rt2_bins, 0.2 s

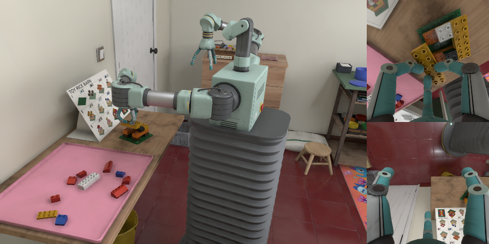R 328 -429 331, 0 0 -100, 35 94 0, 142, tips 0 -82 147, 71 41 147, -71 41 147. L 546 54 108, -1 0 -100, -5 -100 0, 22, tips 0 23 133, 15 -9 133, -15 -9 133. Base. Camera -251 1230 777, 36 -83 -42, -91 -41 3

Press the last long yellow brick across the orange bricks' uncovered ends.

0 128 128 128 128 128 128 0 128 128 128 128 128 128 128 128 128 131 120 122 129 128 119 242 128 128 128 128 128 128 128 128 128 128 128 128
